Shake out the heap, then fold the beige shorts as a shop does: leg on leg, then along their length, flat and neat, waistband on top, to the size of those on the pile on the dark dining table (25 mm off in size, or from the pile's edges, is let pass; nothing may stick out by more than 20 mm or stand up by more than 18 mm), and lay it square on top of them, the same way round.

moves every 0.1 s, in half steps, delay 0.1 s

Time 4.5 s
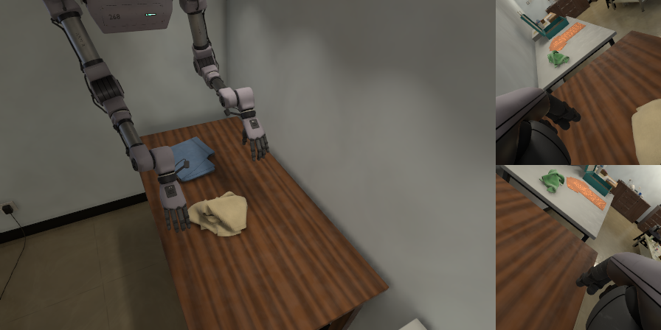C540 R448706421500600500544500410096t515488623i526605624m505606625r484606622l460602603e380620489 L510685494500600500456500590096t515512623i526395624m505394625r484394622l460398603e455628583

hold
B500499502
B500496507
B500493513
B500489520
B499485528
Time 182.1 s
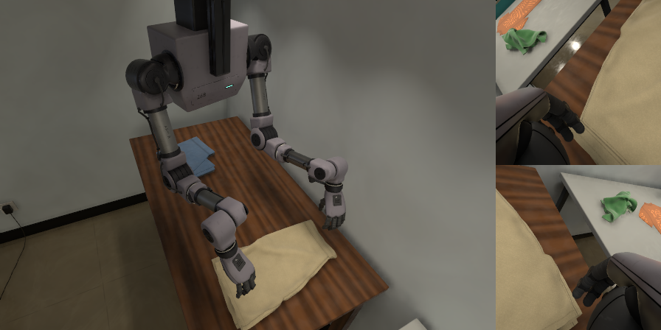C540 R500712366479597512583524449063t515508625i524586626m505586626r486586622l464586609e446674437 L584720435496597525485474596062t515492624i524414626m505415625r486414622l464415609e524670497

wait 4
L502500499
hold
hold
hold
R503492508499498498500t500502500i500497500m500497500r500498500l500498500 L496486509497498499500t500498500i500502499m500502500r500503500l500502500
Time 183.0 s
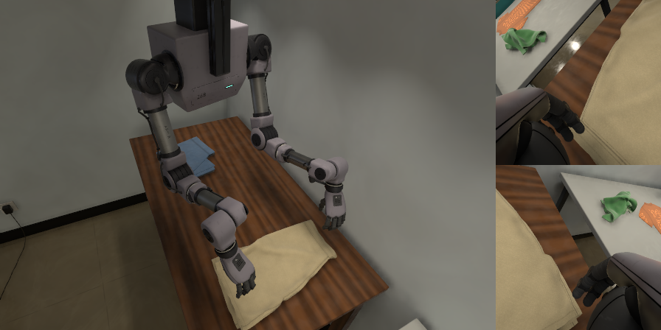C540 R500712366479597512583524449063t515508625i524586626m505586626r486586622l464586609e446674437 L584720435495597526485474595062t515492624i524414626m505415625r486414622l464415609e524670497

R506484517498496497500t500506500i500498500m500498500 L496472519496494498500t500497500i500500499m500501500
R509480525500494496500t500501500i500499500r500499500 L492464529494490499500t501488500i500504500m500503500
R508478528498494494500t500503500i500498500m500498500r500499500 L492460529494488499500t500499500i500501500m500500501
R509472530497492495500t500499500i500499500m500499500 L492456531493486497500m500501500
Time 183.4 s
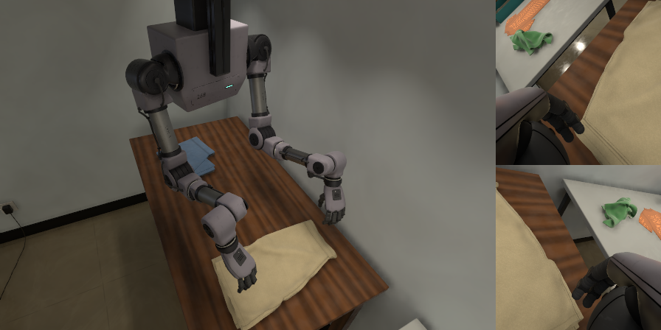C540 R501709369481598511584522451057t515512625i524584626m505584626r486584622l464584609e447675440 L583715438495597523481477595057t515488624i524416625m505416625r486417622l464416609e522671500

R509474530497492495500 L492458531493486497500
R510474527498494494500 L492458531493488497500
R510476527498494494500 L492458529494488499500
R509478525498494497500 L493462526494490499500
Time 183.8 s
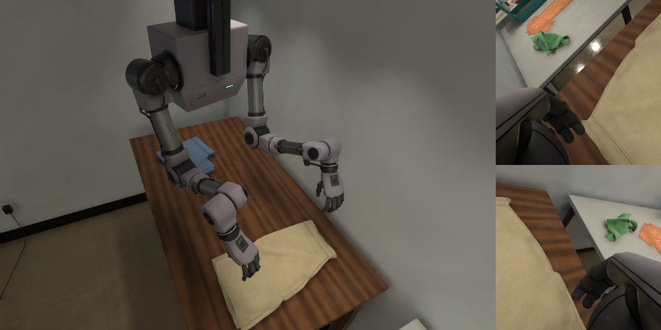C540 R504703376486599508588516455057t515511625i524583626m505583626r486583622l464584609e449675447 L581705445496599516470483594057t515489624i524417625m505417625r486417622l464416609e516674507

R508482521498496497500 L495470522496492500500
R505488511 L497482514
L499494506500498500500
hold
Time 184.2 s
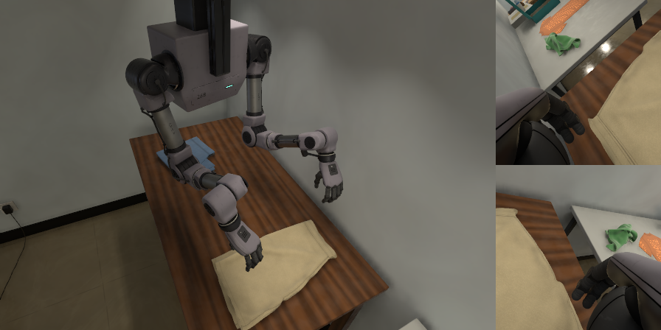C540 R505700380488599506589514457057t515511625i524583626m505583626r486583622l464584609e451675450 L580699449495599513466486593057t515489624i524417625m505417625r486417622l464416609e515675509

hold
hold
B500497503
B499492508
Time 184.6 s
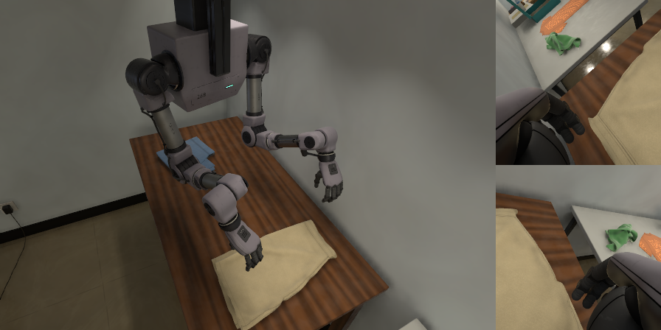C540 R505700380488599506589514457057t515511625i524583626m505583626r486583622l464584609e451675450 L580699449496599513465486593057t515489624i524417625m505417625r486417622l464416609e515675509

B498485514
B497478520
B496472526
B496467531
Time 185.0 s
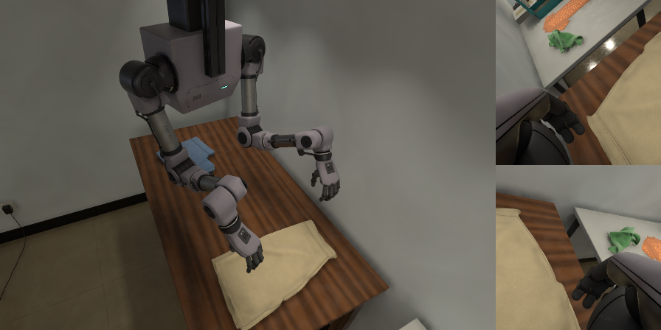C540 R505700378487599505591514462057t515511625i524583626m505583626r486583622l464584609e448675446 L577699451495599513461486591057t515489624i524417625m505417625r486417622l464416609e510675507

B496462537
B495456543
B495451547
B495446551
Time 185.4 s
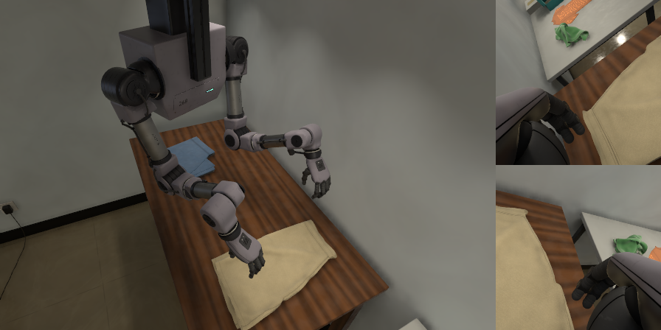C540 R505700372486599504596514474057t515511625i524583626m505583626r486583622l464584609e439675431 L567699454493599512449486585057t515489624i524417625m505417625r486417622l464416609e491675501

B494442554
B494438559
B494435562
B494432565
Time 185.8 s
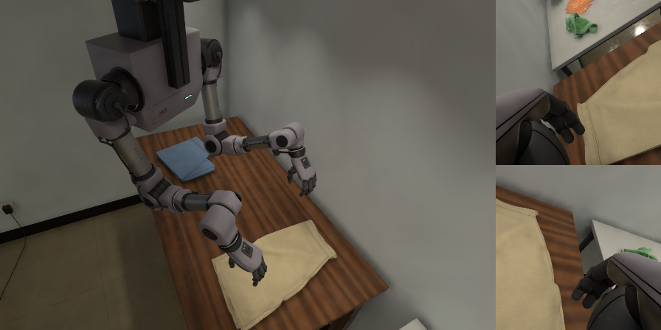C540 R506700365486599501599514491057t515511625i524583626m505583626r486583622l464584609e431675412 L553700456491599511435486575057t515489624i524417625m505417625r486417622l464416609e471675489

B494429567
B494429567
B494427569
B494426571
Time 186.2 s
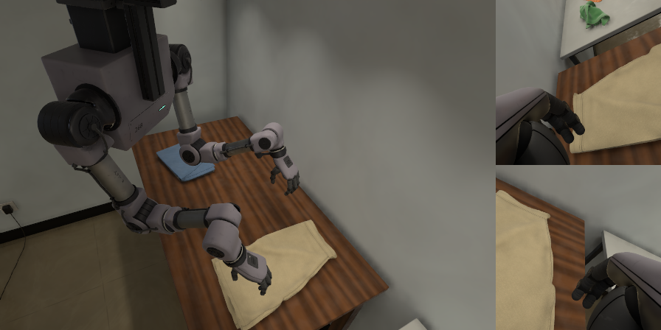C540 R509700356486599498598514511057t515511625i524583626m505583626r486583622l464584609e426675387 L537699455489599509422486561057t515489624i524417625m505417625r486417622l464416609e449675471

B494425572
L501500497 B494426570
B494428568
B494430567
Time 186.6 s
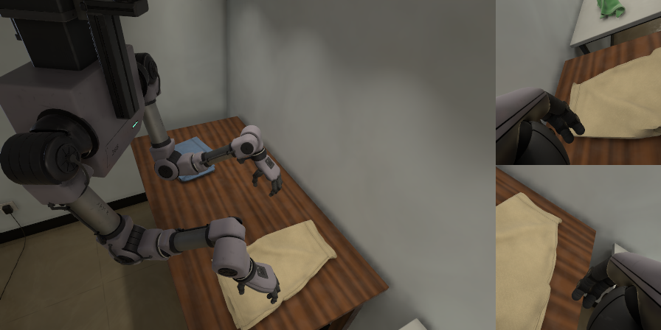C540 R514700349486599496595514529057t515511625i524583626m505583626r486583622l464584609e426675367 L522700451488599506412486545057t515489624i524417625m505417625r486417622l464416609e435675454

B494431566
B494433563
B494437560
B494440557
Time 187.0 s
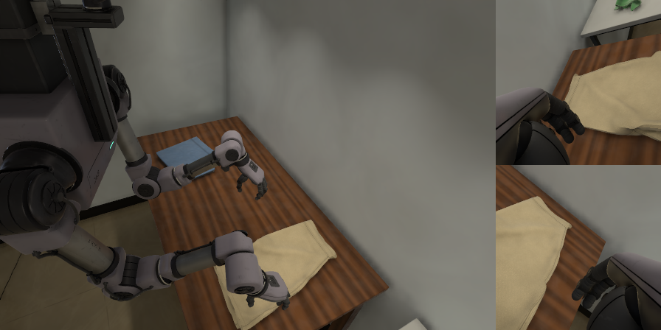C540 R520700342488599493586514549057t515511625i524583626m505583626r486583622l464584609e432675338 L506699444487599504404486525057t515489624i524417625m505417625r486417622l464416609e420675424

B494444554
B495447550
B495451546
B495458540
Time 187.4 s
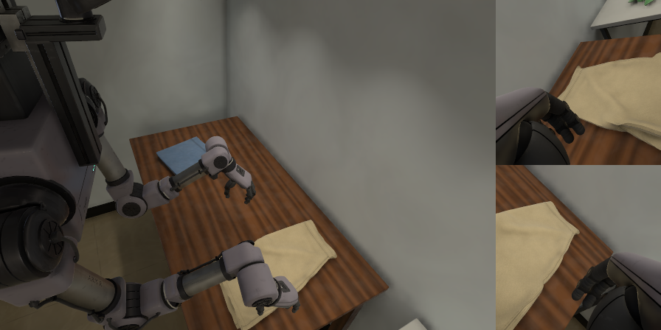C540 R526700338489599491578514561057t515511625i524583626m505583626r486583622l464584609e439675321 L497700436486599502401486510057t515489624i524417625m505417625r486417622l464416609e414675404

B496463536
B496468531
B497474525
B497480519
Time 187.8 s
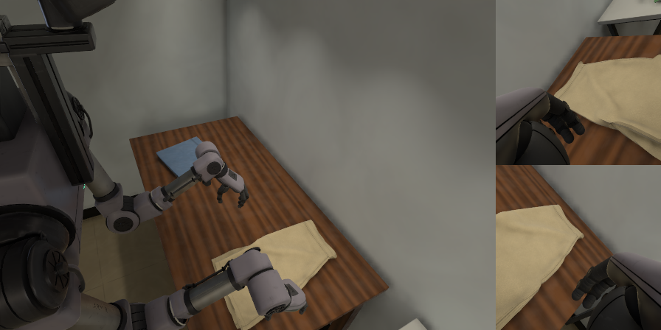C540 R529700337490599490572514568057t515511625i524583626m505583626r486583622l464584609e443675313 L492699432486599501401486501057t515489624i524417625m505417625r486417622l464416609e412675394

B498486513
B499492508
hold
hold
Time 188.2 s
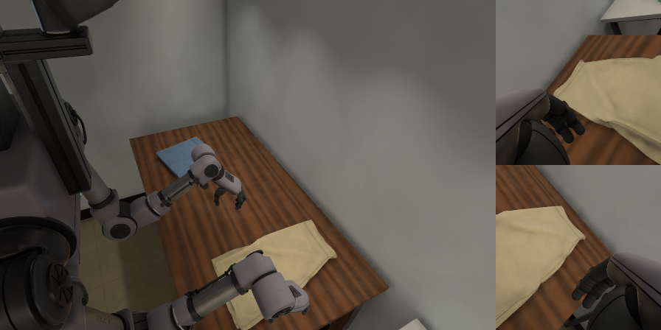C540 R530700336490599490570514570057t515511625i524583626m505583626r486583622l464584609e446675308 L490700430486599500401486498057t515489624i524417625m505417625r486417622l464416609e412675388

hold
hold
hold
hold
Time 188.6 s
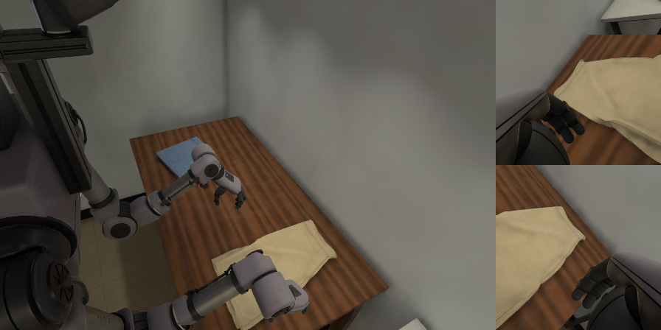C540 R530700336490599490570514570057t515511625i524583626m505583626r486583622l464584609e446675308 L490699430486599500401486498057t515489624i524417625m505417625r486417622l464416609e412675388

R504504507t500498500i500501500m500502500r500501500l500501500 L507504500t500502500i500499500m500499500r500499500l500499500
R509508513503500501500i500502500 L516510499497498499500m500498500
R515514524 L525516498
R518520529503500501500 L532520498496498498500m500499500
R522526534504500502500 L538526497495496496500
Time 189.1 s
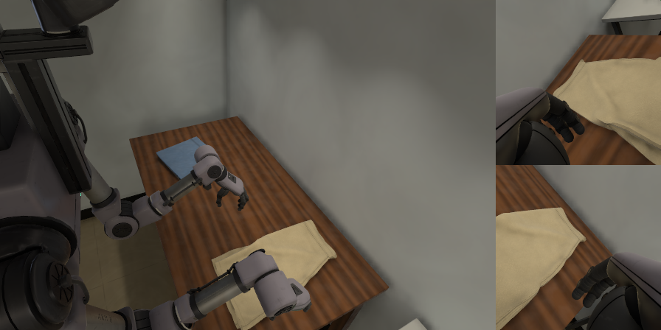C540 R532701339490599491570513571060t515510625i524584626m505584626r486584622l464585609e447674309 L493702430486599499401486497060t515491624i524416625m505416625r486416622l464416609e413674388

R524528537507502503500 L540530496495496496500
R522530538506502501500 L539532494495496496500
R519532538506500501500 L539532494495496496500
R519534538506500501500 L536534494496496498500
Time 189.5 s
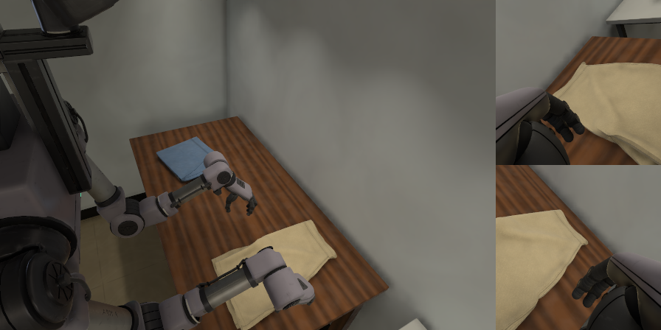C540 R537708348488599495570512570060t515509625i524584626m505585626r486584622l464585609e452672313 L502709429489599494401488495060t515491624i524416625m505415625r486416622l464415609e419673389

R520534535506500501500 L536534494495496496500
R517534534506500501500 L533536493495496496500
R513538535506502501500 L531536492495496496500
R512538533507502500500 L527538490495496496500
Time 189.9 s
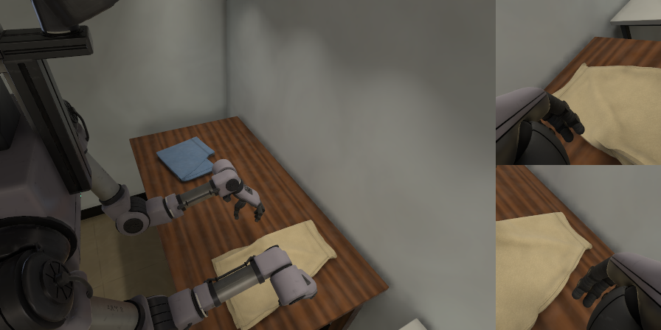C540 R541715355486599498570511571060t515509625i524584626m505585626r486584622l464585609e455671315 L509715427490599490401490492060t515491624i524416625m505415625r486416622l464415609e422672390

R510538531507500500500 L526538488495496496500
R510538531506500501500 L523538488495496496500
R510538531506502501500 L523540488495496496500
R509540532507502500500 L522542486494496494500
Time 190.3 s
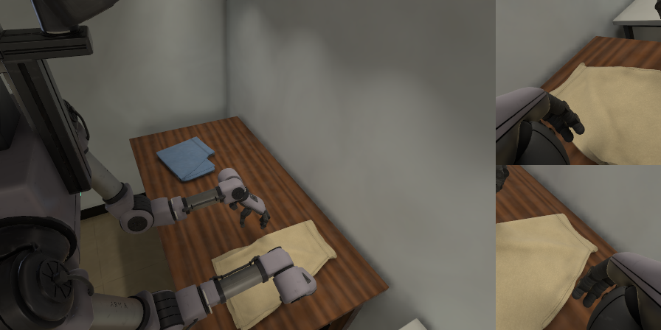C540 R544724363485599503570509571060t515509625i524584626m505585626r486584622l464585609e460669318 L515725424493599486401492490060t515491624i524416625m505415625r486416622l464415609e425670391

R508542531507502500500 L522542486494496494500
R504544528508502502500 L519544485495496496500
R504546528508502502500 L517546486495496496500
R502548522507502500500 L515546486496496493500
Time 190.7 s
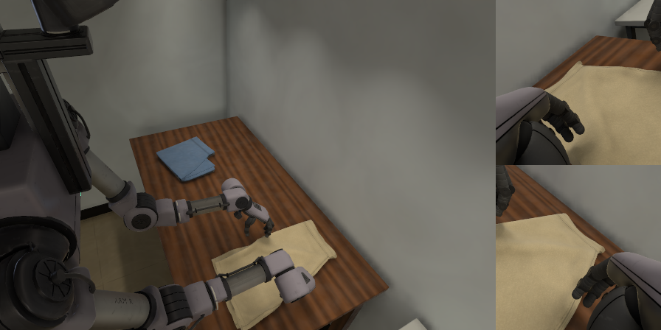C540 R545734369483598509571506570060t515509625i524584626m505585626r486584622l464585609e465666320 L520734421496598481401494487060t515491624i524416625m505415625r486416622l464415609e428668392

R499546517506504498500 L509546487498494494500
R496544512504506495500 L504544488501492494500
R494540509500508493500 L504538491504492495500
R494532506500510493500 L503528493505492497500
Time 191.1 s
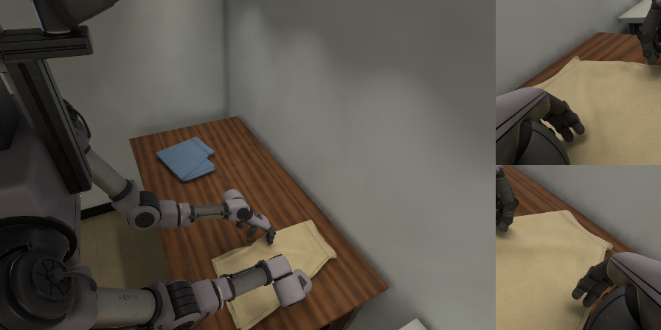C540 R545742373485598513573503569060t515509625i524584626m505585626r486584622l464585609e467665321 L522743419501598480401497483060t515491624i524416625m505415625r486416622l464415609e430668392

R496522505 L502520496505494497500
R498512501501504497500
hold
R498500501500500500500 L500500500
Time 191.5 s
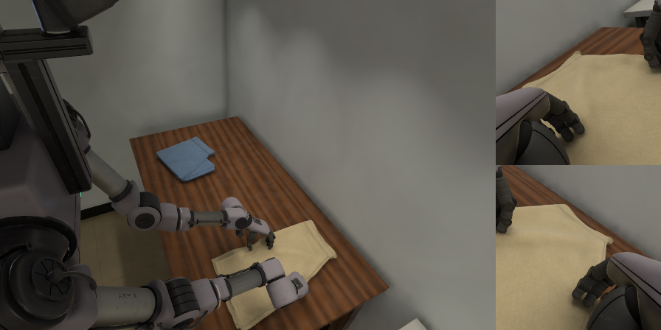C540 R544748374489598514576500565060t515509625i524584626m505585626r486584622l464585609e466664322 L523747418504598483402500479060t515491624i524416625m505415625r486416622l464415609e430668391

hold
hold
hold
R500504500 L500504500499498498500
R500508500501500497500 L500508500501498497500t501500500
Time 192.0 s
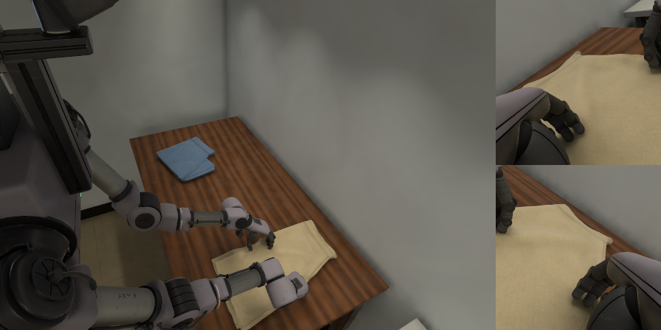C540 R544747374489598514576500565060t515509625i524584626m505585626r486584622l464585609e466664322 L523747418504598483402500479060t515491624i524416625m505415625r486416622l464415609e430668391

R500508500 L497510499
R497508499501500497500 L497510499501500497500
R500508500 L499508498
R497510499502500499500 L500508500501500497500
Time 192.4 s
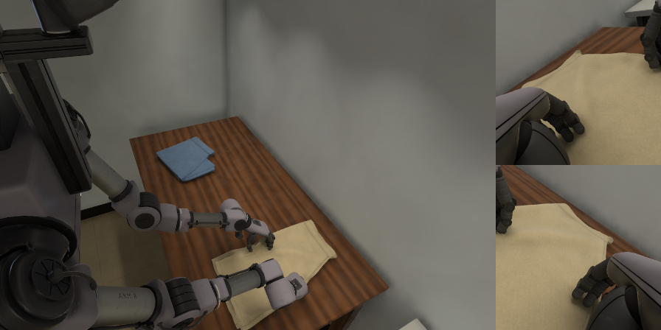C540 R544749374490599514576498565060t515509625i524584626m505585626r486584622l464585609e466664322 L522749418506598483402502478060t515491624i524416625m505415625r486416622l464415609e430668391

R500506500 L501506497501500497500r500499500
R500502500502500499500
R500500500 L499502498
Lr500499499
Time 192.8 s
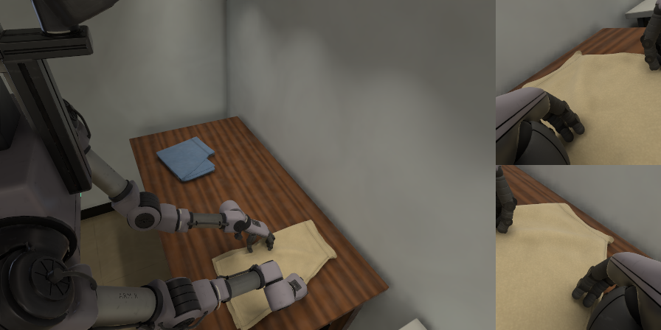C540 R544750374491598515576497565061t515509625i524584626m505585626r486584622l464585609e467664322 L523750418507598484402504478060t515491624i524416625m505415625r486416622l464415609e430668391

Rm500500499 Lt500501500
R500504500 L499504498
R500506500 L499506498
R498506501 L499506498
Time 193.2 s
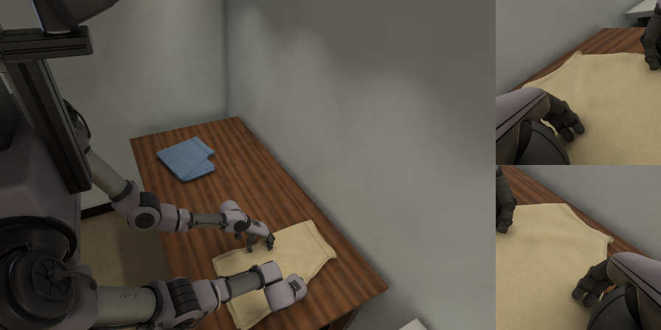C540 R544751374491598515576497565061t515508624i524584626m505584625r486584622l464585609e467664322 L523750418507598484402504478060t515491624i524416625m505415625r486415621l464416609e430668391

R497508499m500500501 L499506498
R497508499 L499508498r500500501
Rt500502500m500501501
hold
